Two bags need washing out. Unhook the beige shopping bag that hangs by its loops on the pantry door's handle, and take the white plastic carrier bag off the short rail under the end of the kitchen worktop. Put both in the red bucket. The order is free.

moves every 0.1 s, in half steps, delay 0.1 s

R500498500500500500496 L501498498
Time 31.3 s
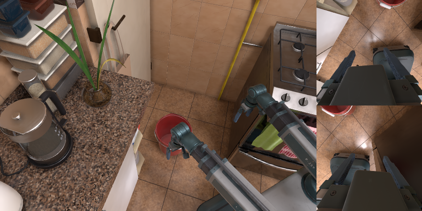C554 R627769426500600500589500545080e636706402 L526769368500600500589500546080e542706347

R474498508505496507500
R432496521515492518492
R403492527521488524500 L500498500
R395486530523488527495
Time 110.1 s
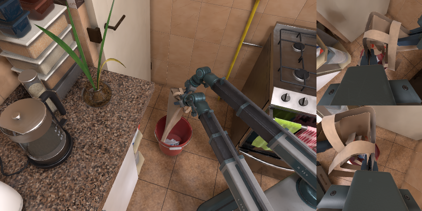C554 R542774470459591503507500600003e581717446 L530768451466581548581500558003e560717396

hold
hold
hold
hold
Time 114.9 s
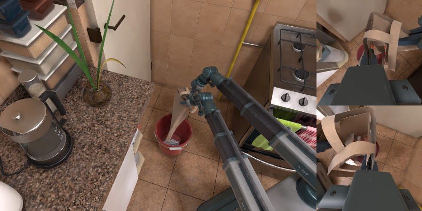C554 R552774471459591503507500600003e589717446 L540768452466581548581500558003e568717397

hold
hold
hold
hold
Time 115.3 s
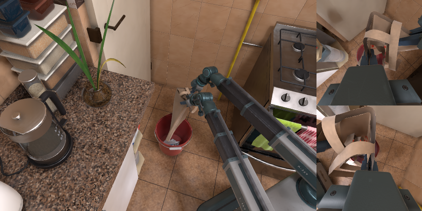C554 R552774471459591503507500600003e589717446 L540768452466581548581500558003e568717397

hold
hold
hold
hold
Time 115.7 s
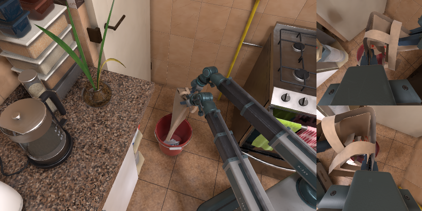C554 R552774471459591503507500600003e589717446 L540768452466581548581500558003e568717397

hold
hold
hold
hold
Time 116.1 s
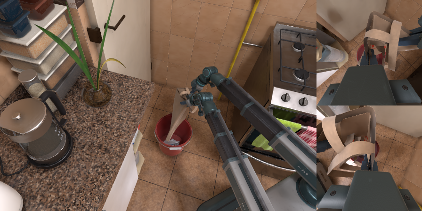C554 R552774471459591503507500600003e589717447 L540768452466581548581500558003e568717397

hold
hold
hold
hold
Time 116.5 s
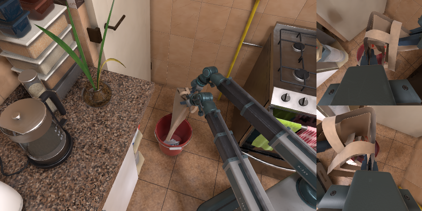C554 R552774471459591503507500600003e589717447 L540768452466581548581500558003e568717397

hold
hold
hold
hold
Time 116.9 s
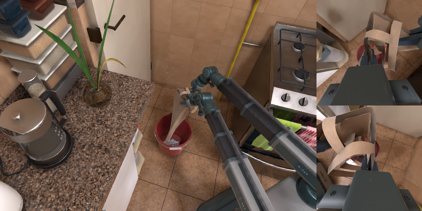C554 R552774471459591503507500600003e589717446 L540768452466581548581500558003e568717397

hold
hold
hold
R501498498
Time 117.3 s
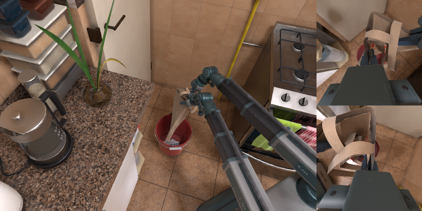C554 R552774471459591503507500600003e589717447 L540768452466581548581500558003e568717397

R501502498 L500502500
R501510498e499512502 L500510500e499512502
R501518498e499522502 L501518498e499522502
R500524500e499528502 L501524498e500528500
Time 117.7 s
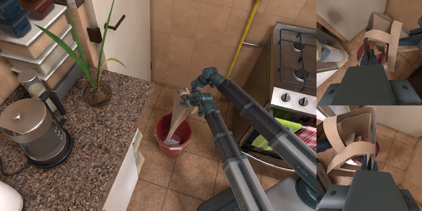C554 R552776471460591503507500600003e589718446 L540769452466581548581500558003e568718397

R500532500e499536502 L501532498e500536500
R500540500e497542501 L500540500e499542502
R501546498e497546501 L500546500e498546503
R501552498e493546500 L501552498e496546507
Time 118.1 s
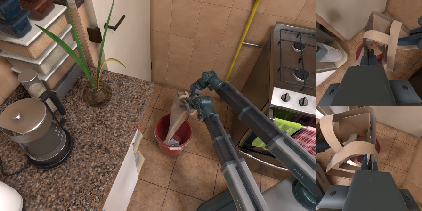C554 R552784471459591503507500600003e589725447 L540777452466581548581500558003e568725397

R501556498e490546501 L501556498e496546507
R500556500e492546502 L501554498e496546507
R500554500e495546501 L500552500e497546505
R501552498e499546502 L500550500e499546502
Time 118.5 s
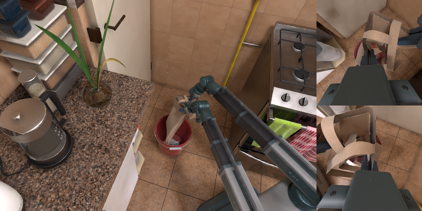C554 R551794471461592503507500600003e588735447 L540788452467582547581500558003e568735398

R503552499e500546500 L500548500e499546502
R503550499e499546502 L501548498e500546500
R500554500e496546502 L501552498e499546502
R500554500e495546501 L501552498e498546503
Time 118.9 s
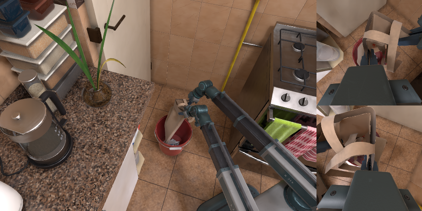C554 R552806471461592503507500600003e588748447 L540799452467582547581500558003e568748398

R501552498e497546501 L500548500e499546502
R503550499e500546500 L500548500e499546502
R501552498e499546502 L500550500e499546502
R500552500e496546502 L501550498e498546503
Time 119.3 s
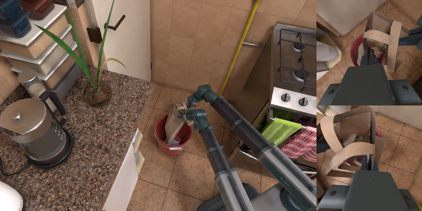C554 R552816471461592503507500600003e589758447 L540809452466582547581500558003e567758398

R500554500e496546502 L501550498e499546502
R500552500e496546502 L501550498e499546502
R501552498e497546501 L500550500e498546503
R501552498e497546501 L500550500e498546503
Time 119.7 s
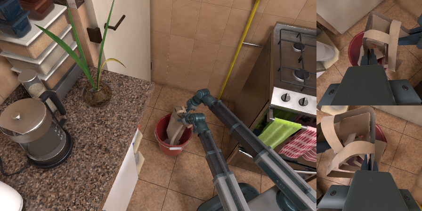C554 R552826471461592503507500600003e588768447 L540819452467582547581500558003e568768398

R500552500e497546501 L500550500e499546502
R500550500e499546502 L501548498e500546500
R500552500e497546501 L501550498e499546502
R501552498e497546501 L500550500e498546503
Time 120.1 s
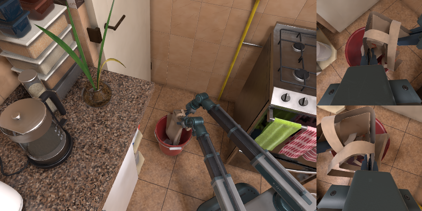C554 R552834471461592503507500600003e588775447 L540828452466582547581500558002e568775398

R501552498e497546501 L500550500e498546503
R500552500e499546502 L500548500e499546502
R500552500e498546503 L501548498e499546502
R500552500e497546501 L500550500e499546502
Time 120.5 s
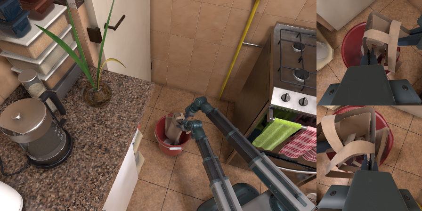C554 R552844471461592503507500600003e588785447 L540838452466582547581500558002e568785398

R501552498e497546501 L500550500e498546503
R500550500e499546502 L500548500e499546502
R500546500e502546501 L501542498e501546498
R500538500e506544501 L501536498e503544495
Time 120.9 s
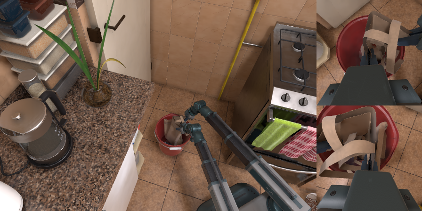C554 R552854471461592503507500600003e588795447 L540848452466582547581500558002e568795398

R500526500e504532500 L500526500e502532497
R500514500e500518500 L500514500e500518500
R500504500e499508502 L500504500e499508502
hold
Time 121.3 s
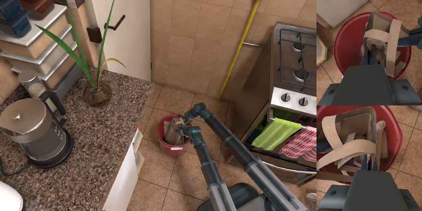C554 R552860471459591503507500600003e589802447 L540853452466581548581500558002e568802397

hold
hold
hold
hold
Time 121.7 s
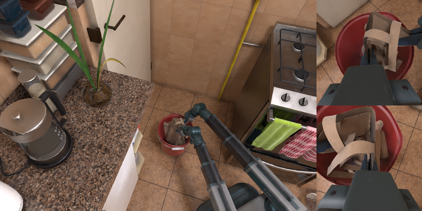C554 R552860471460591503507500600003e589803447 L540854452466581548581500558002e568803397

hold
hold
hold
hold
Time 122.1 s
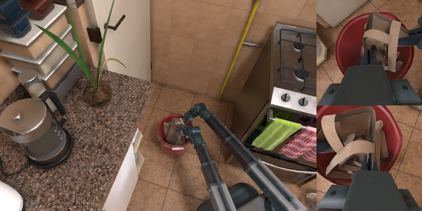C554 R552860471460591503507500600003e589803447 L540854452466581548581500558002e568803397

hold
hold
hold
hold
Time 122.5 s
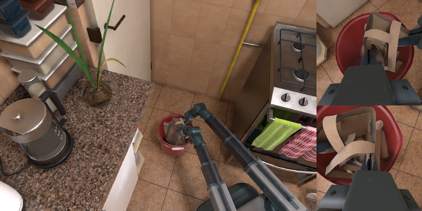C554 R552860471460591503507500600003e589803447 L540854452466581548581500558002e568803397

hold
hold
hold
hold
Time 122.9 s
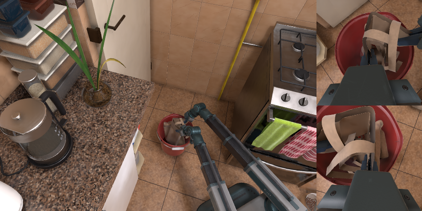C554 R552860471460591503507500600003e589803447 L540854452466581548581500558002e568803397

hold
hold
hold
hold
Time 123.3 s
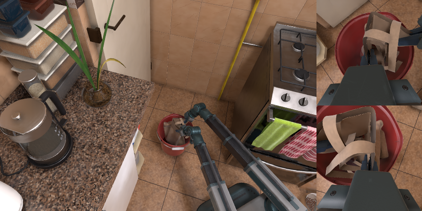C554 R552860471460591503507500600003e589803447 L540854452466581548581500558003e568803397

hold
hold
hold
hold
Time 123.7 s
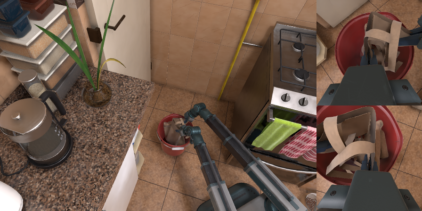C554 R552860471460591503507500600003e589803447 L540854452466581548581500558002e568803397

hold
hold
hold
hold
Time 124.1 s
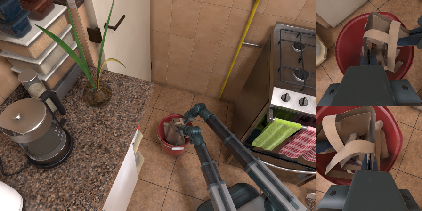C554 R552860471460591503507500600003e589803447 L540854452466581548581500558002e568803397

hold
hold
hold
hold
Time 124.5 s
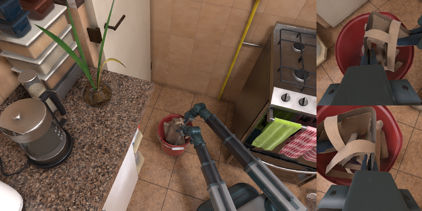C554 R552860471459591503507500600003e589803447 L540854452466581548581500558002e568803397

hold
hold
hold
hold
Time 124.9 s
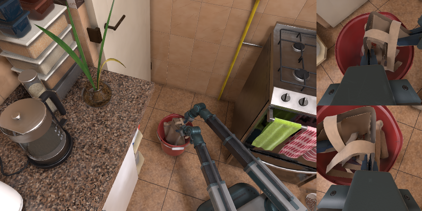C554 R552860471459591503507500600003e589803447 L540854452466581548581500558002e568803397

hold
hold
hold
hold
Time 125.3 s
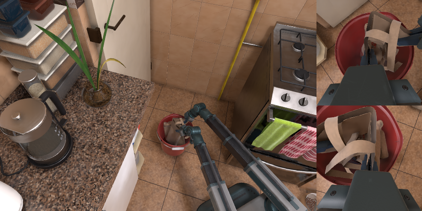C554 R552860471460591503507500600003e589803447 L540854452466581548581500558002e568803397

hold
hold
hold
hold
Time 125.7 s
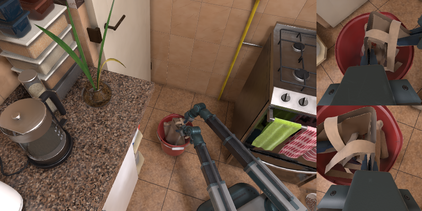C554 R552860471459591503507500600003e589803447 L540854452466581548581500558002e568803397

hold
hold
hold
hold
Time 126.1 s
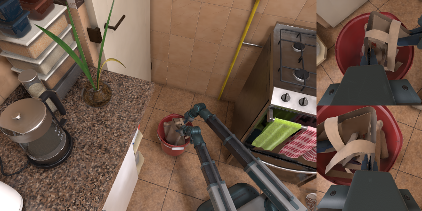C554 R552860471459591503507500600003e589803447 L540854452466581548581500558002e568803397

hold
hold
hold
hold
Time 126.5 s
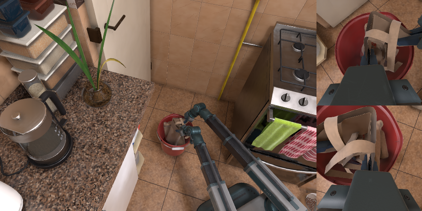C554 R552860471459591503507500600003e589803447 L540854452466581548581500558002e568803397

hold
hold
hold
hold
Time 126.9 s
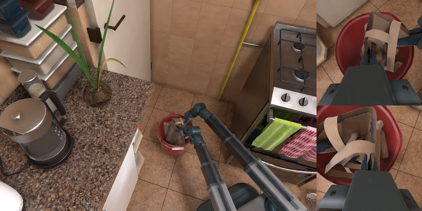C554 R552860471460591503507500600003e589803447 L540854452466581548581500558002e568803397

hold
hold
hold
hold
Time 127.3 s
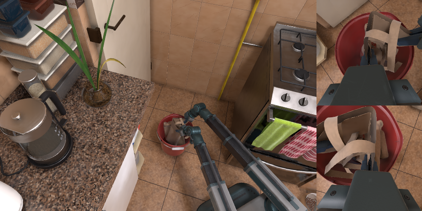C554 R552860471460591503507500600003e589803447 L540854452466581548581500558003e568803397

hold
hold
hold
hold
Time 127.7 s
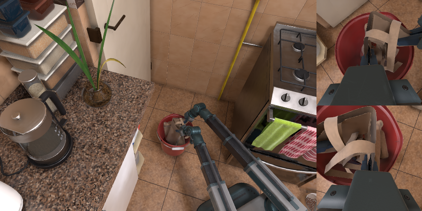C554 R552860471460591503507500600003e589803447 L540854452466581548581500558002e568803397

hold
hold
hold
hold
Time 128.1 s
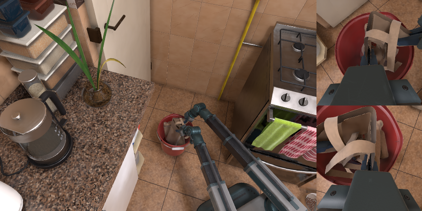C554 R552860471460591503507500600003e589803447 L540854452466581548581500558003e568803397

hold
hold
hold
hold
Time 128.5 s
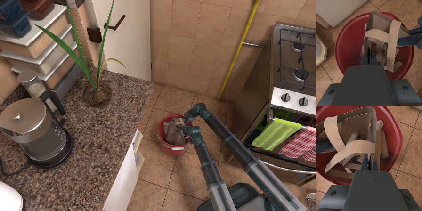C554 R552860471460591503507500600003e589803447 L540854452466581548581500558003e568803397

hold
hold
hold
R492494493499490502500 L494508494491508495500
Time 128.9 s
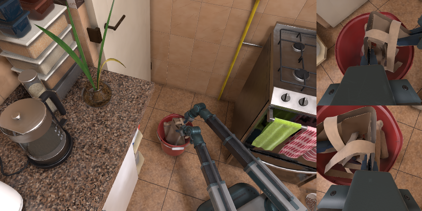C554 R552860471460591503507500600003e589803447 L540854452466581548581500558003e568803397

R482492487500480504500 L488520489483518490500
R478492485500476504500 L485524487480522486500
R480492486500478504522 L487520483480522486523
R487492490500486504500 L493512489486514492500
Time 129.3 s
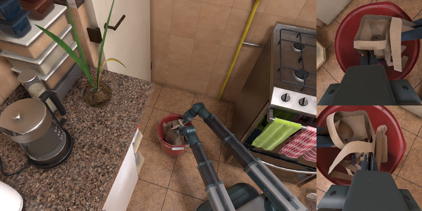C554 R548860468458591498494500600003e588803448 L538858450477588542588500548003e561803398

hold
R500494500499498502500
hold
hold
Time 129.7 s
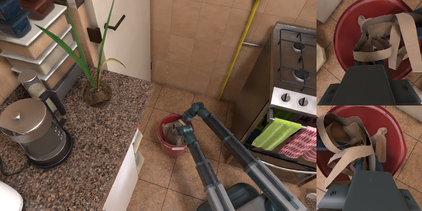C554 R547859468457590495489500599025e587802449 L537859449481590539590500544025e557802400

R501496498
hold
hold
hold
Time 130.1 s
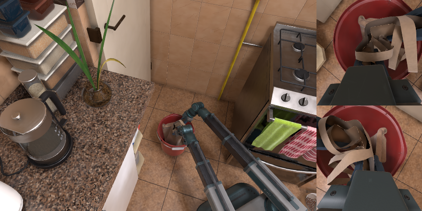C554 R547859468457590495489500599025e587802449 L537859449481590539590500544025e557802400

hold
hold
L498496499
hold
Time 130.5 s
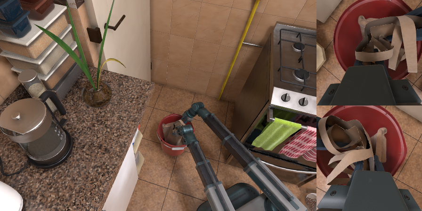C554 R547859468457590495489500599025e587802449 L537859449481590539590500544025e557802400

hold
hold
hold
R500494500 L500496500
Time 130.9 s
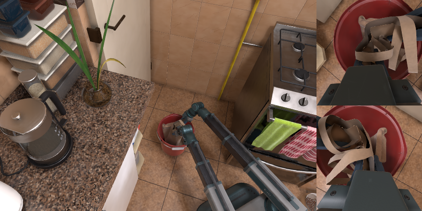C554 R547859468457590495489500599025e587802449 L537859449481590539590500544025e557802400

R500488500e500492500 L500488500e499492502
R500476500e500480500 L500478500e499480502
R500464500e500468500 L500464500e499468502
R500454500e501460498 L500454500e500460500
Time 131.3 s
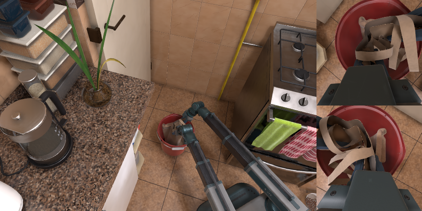C554 R547856468457590495489500599025e587799449 L537856449481590539590500544025e557799400

R500444500e503454499 L500444500e500454496
R501436498e507454500 L501438498e502454492
R501438498e507454500 L501438498e502454492
R500440500e503454499 L500440500e502454497
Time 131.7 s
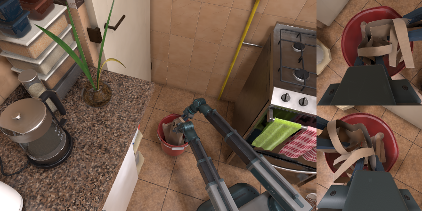C554 R547846468455589495489500599025e587791449 L537846449480589540590500544025e557791399

R500442500e500454500 L500442500e500454500
R500442500e500454500 L500444500e500454500
R501440498e501454498 L500440500e501454498
R501442498e501454498 L500442500e501454498
